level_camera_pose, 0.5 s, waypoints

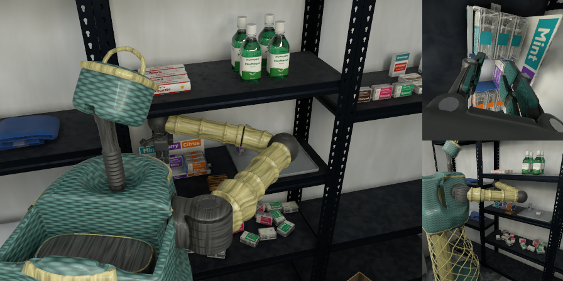R -232 936 1417, -5 94 35, -6 -35 94, 38. Base. Camera 1046, -1 52 85, 100 3 0
R442734604495594535494465594038 B500500500

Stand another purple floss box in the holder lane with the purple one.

R477733617493582557545452575044
